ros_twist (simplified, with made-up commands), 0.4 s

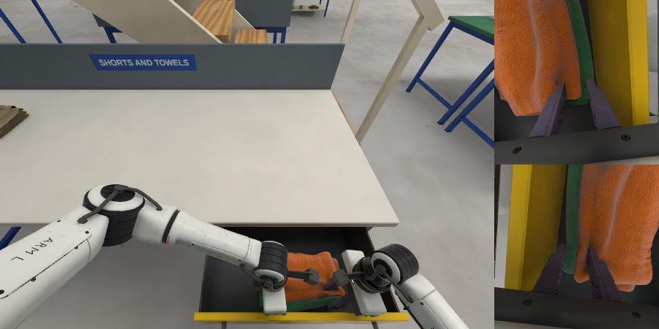R 235 -239 678, -9 19 -98, 100 0 -9, 34. L 236 -76 677, -10 -11 -99, -100 0 10, 34. Base. Head 0 49. Camera 148 0 1356, 65 0 -76, 0 -100 0

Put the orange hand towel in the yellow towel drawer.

right_twist: {linear: {x: -0.014, y: 0.000, z: 0.012}, angular: {x: 0.00, y: 0.12, z: 0.00}}
right_gripper: {position: 0.034}
left_twist: {linear: {x: -0.013, y: 0.000, z: 0.013}, angular: {x: 0.00, y: 0.11, z: 0.00}}
left_gripper: {position: 0.034}
cmd_vel: {linear: {x: 0.000, y: 0.000}, angular: {z: 0.000}}
head: {pan: 0.00, tilt: 0.00}
